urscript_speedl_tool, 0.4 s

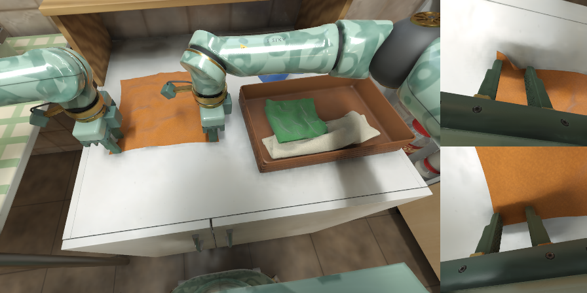R -21 429 295, 0 100 0, -14 1 99, 34. L -258 428 260, 0 100 0, -11 0 99, 33. Base. Head -8 60. Camera 442, 0 87 50, 100 0 0

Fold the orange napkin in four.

speedl(in_tool([-0.001, 0.005, 0.001, -0.01, 0.00, 0.00]), a=5) # right
rq_move(188) # right
speedl(in_tool([0.001, 0.005, 0.001, -0.01, 0.00, 0.00]), a=5) # left
rq_move(189) # left
set_base([0.000, 0.000, 0.000])
set_head([0.00, 0.00])
